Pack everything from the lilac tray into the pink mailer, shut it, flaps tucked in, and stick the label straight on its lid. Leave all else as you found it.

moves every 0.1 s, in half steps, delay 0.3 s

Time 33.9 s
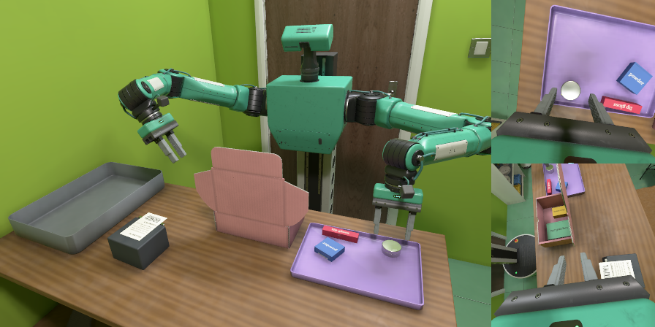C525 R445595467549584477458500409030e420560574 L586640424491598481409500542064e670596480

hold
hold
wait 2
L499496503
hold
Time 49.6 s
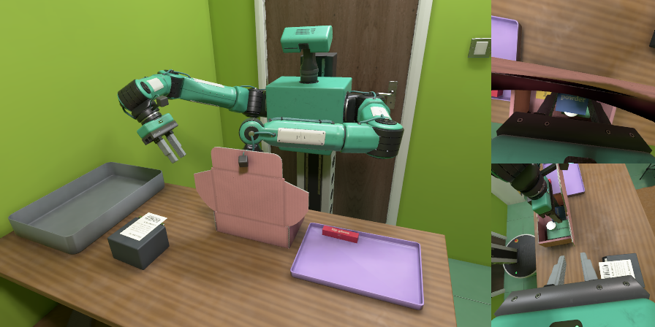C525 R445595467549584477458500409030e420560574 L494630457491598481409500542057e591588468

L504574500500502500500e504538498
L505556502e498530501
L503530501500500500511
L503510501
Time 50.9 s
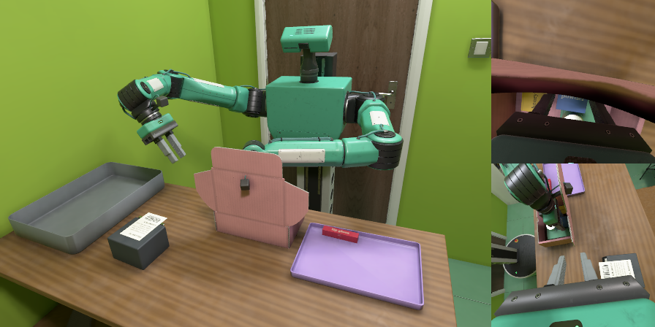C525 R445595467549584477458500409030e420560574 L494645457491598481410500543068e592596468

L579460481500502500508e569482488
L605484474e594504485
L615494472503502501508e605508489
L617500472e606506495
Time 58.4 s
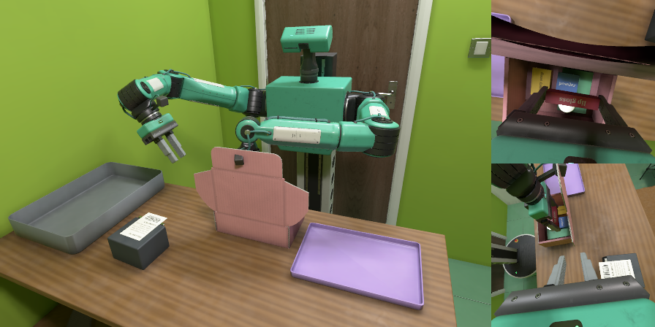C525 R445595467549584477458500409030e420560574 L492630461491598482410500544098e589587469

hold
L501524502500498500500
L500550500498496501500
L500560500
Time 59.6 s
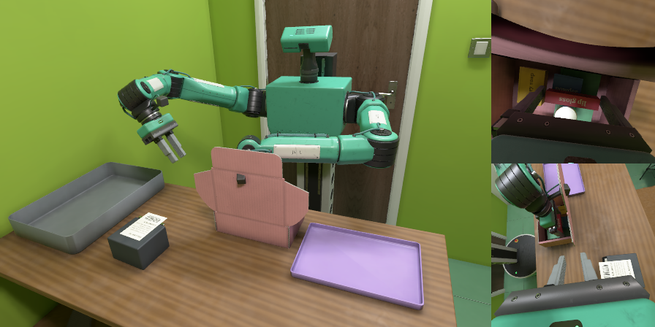C525 R445595467549584477458500409030e420560574 L492644461491598481409500542109e589595469

L503464501
L504428500501502502495e496462502
L517408494500510504500e516456497
L534412489498520505500e541466492
L556428479496536511496e579480486
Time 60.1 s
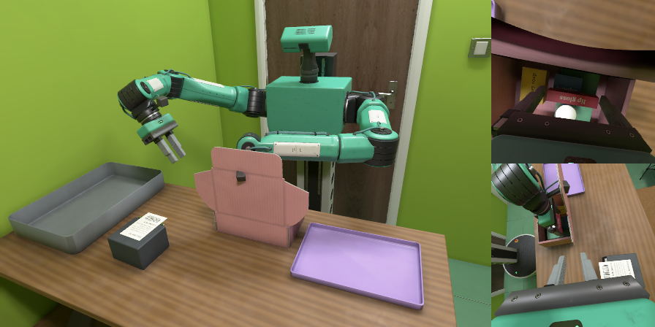C525 R445595467549584477458500409030e420560574 L492639461491598481409500542109e589594469

L571446472494552516500e604498483
L581452470495558518496e615510487
L581456471495558518500e614516494
L581454471495558518496
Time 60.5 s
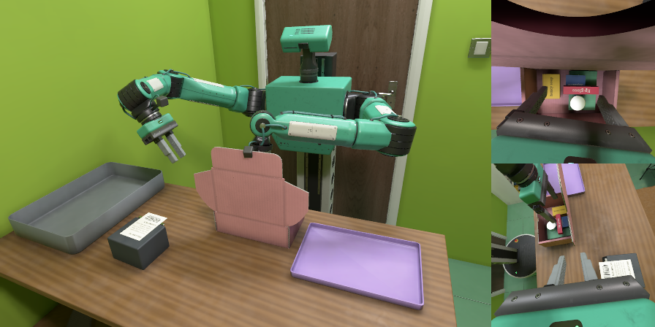C525 R445595468549584477458500409030e420560574 L500623457481596481420496560100e599586467

L580454472495558518500
L577456471495558518496
L574458468495558518500
L565458464495558518496
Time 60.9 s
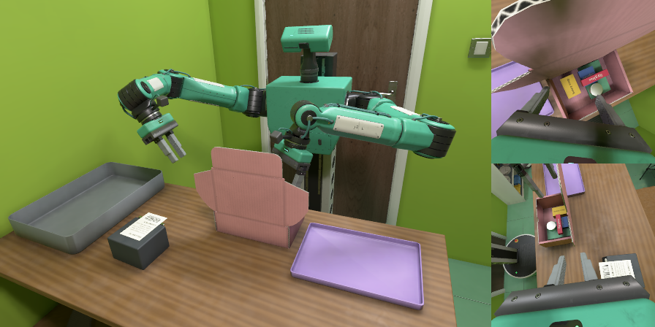C525 R445595467549584477458500409030e420560574 L515614452464593488449492585092e624589465

L555462457495558518500
L539462440495558518496
L522466428495556518500
Re503504492 L508472432494550516496e451492489
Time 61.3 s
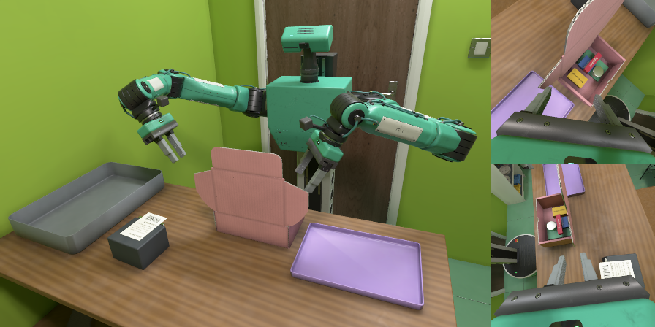C525 R445595467549584477458500409030e420560574 L532604443449586505495492600084e640593468

L504480446494538511500
L501484464494524507496
L499492483497514503500
L500496496499506503496
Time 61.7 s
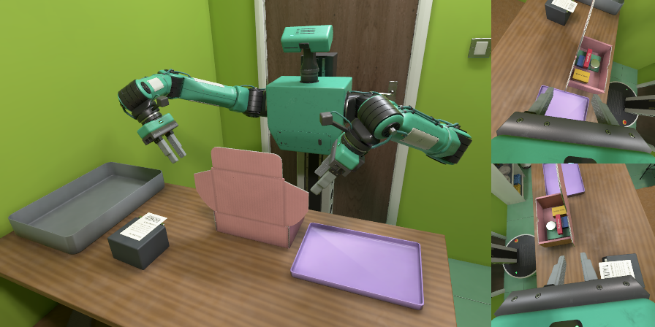C525 R445595467549584477458500409030e420560574 L537598429444580523534497594076e636594467

hold
L501498502498500501496
L501498502
L501498502499500498496
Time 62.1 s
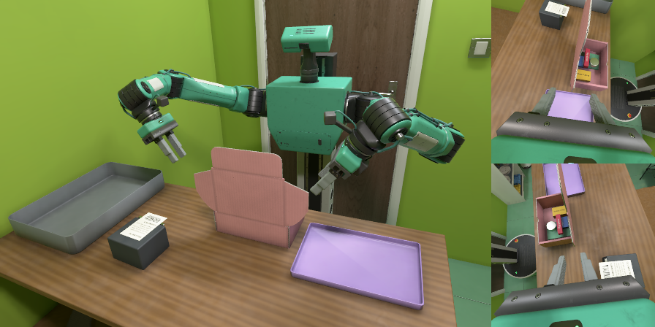C525 R445595467549584477458500409030e420560574 L537597425444578527542499591068e630593466

hold
L502498504500500500496
hold
L501498502500500500496
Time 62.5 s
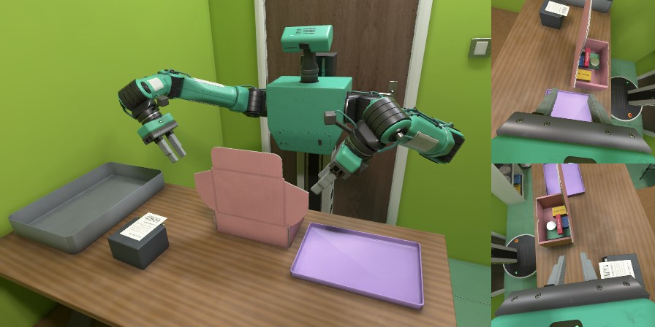C525 R445595467549584477458500409030e420560574 L536597425445579526543500590060e630593466

hold
L501498502500500500496
hold
L502498504500498500496
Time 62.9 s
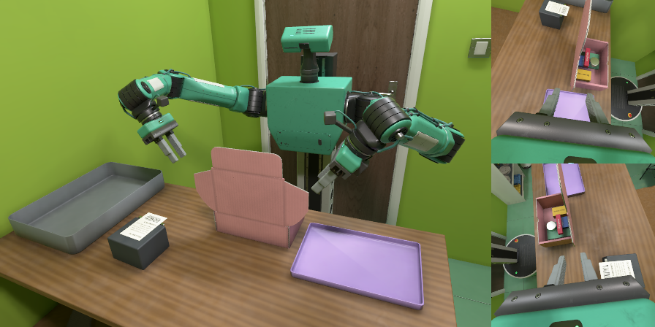C525 R445595467549584477458500409030e420560574 L536597425445579526543500590052e630593466

hold
L501498502500500500496
hold
L501498502500500500496
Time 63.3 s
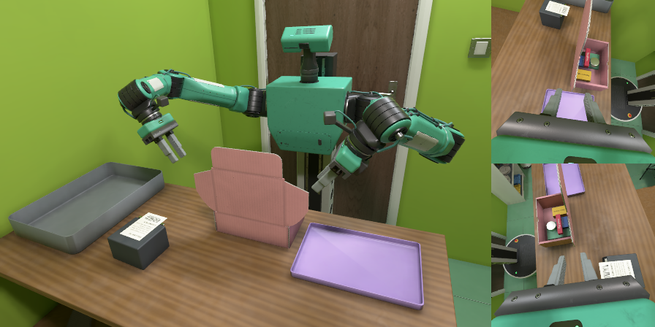C525 R445595467549584477458500409030e420560574 L536597425444579526542499591044e630593466

hold
L502498504498500501496
hold
L501498502500500500496
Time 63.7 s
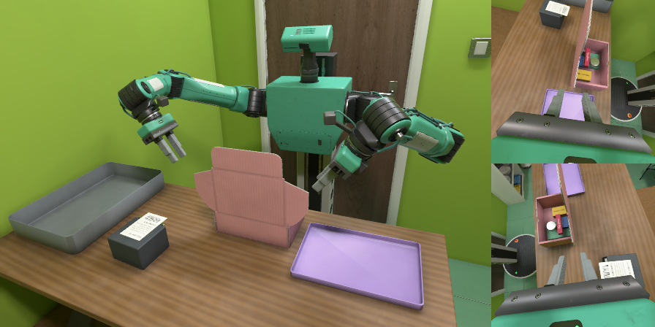C525 R445595467549584477458500409030e420560574 L536597424444579526542499591036e630593466

R511512499498500501497
R526536495
R541558492498500501500e498518490 L492510510
R548570489496500502500e499518487 L472534521498502501500
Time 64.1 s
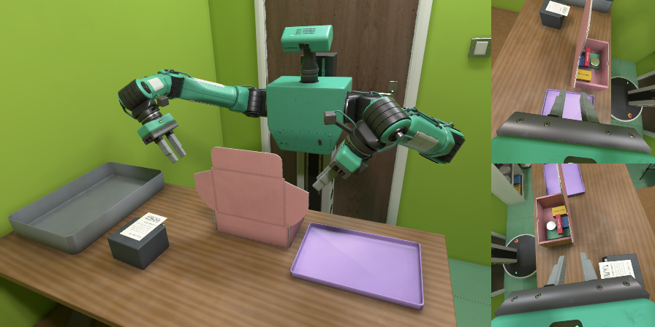C525 R445595467549584477458500409030e420560574 L536597425444579526542500591028e631593466

R543564489496500502497e500520487 L463548526498502501496
R533550489e503520483 L466546522
R524536491e505516482 L471538518
R521532493e505514482 L474536516
